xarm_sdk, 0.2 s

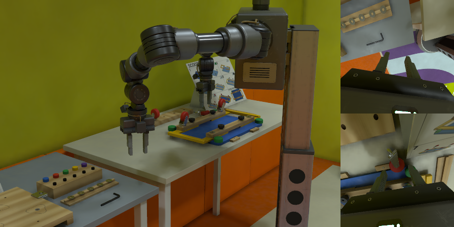R 310 -577 74, 0 0 -100, -48 -88 0, 58. L 451 359 143, 0 0 -100, -85 -53 0, 43. Base. Camera 66 1891 727, 17 -95 -28, -99 -17 0
right.set_servo_cartesian([310.4, -577.4, 74.3, 180.0, 0.1, -28.9])
right.set_gripper_position(451)
left.set_servo_cartesian([450.8, 359.1, 142.9, -179.7, 0.1, -58.2])
left.set_gripper_position(330)
base.move(0.0, 0.0, 0.0)

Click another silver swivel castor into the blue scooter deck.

right.set_servo_cartesian([310.3, -576.5, 71.1, 180.0, 0.1, -28.9])
left.set_servo_cartesian([450.9, 359.3, 142.8, -179.7, 0.1, -58.2])
base.move(-0.1, 0.0, 0.0)
